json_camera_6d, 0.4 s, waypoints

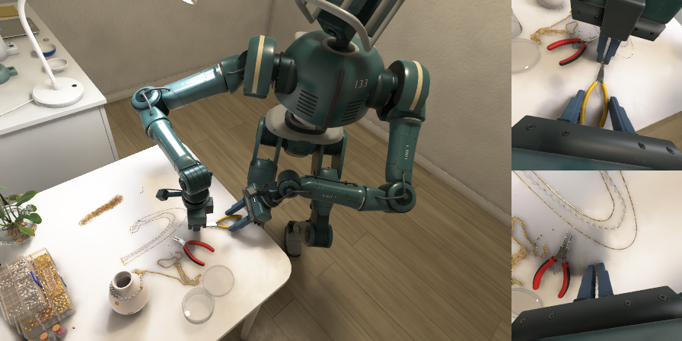R -171 158 876, -13 66 74, -19 -75 63, 6. L -71 146 897, -77 53 35, -22 -74 63, 45. Camera 784, 13 -66 -74
{"right": {"position": [-0.171, 0.158, 0.876], "rotation": [-0.972, 0.060, -0.228, -0.194, -0.752, 0.630], "gripper": 0.006}, "left": {"position": [-0.071, 0.146, 0.897], "rotation": [-0.595, -0.413, -0.690, -0.220, -0.742, 0.633], "gripper": 0.045}}

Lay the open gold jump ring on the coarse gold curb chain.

{"right": {"position": [-0.172, 0.152, 0.870], "rotation": [-0.971, 0.061, -0.230, -0.195, -0.755, 0.625], "gripper": 0.004}, "left": {"position": [-0.072, 0.147, 0.898], "rotation": [-0.598, -0.407, -0.690, -0.224, -0.742, 0.632], "gripper": 0.030}}
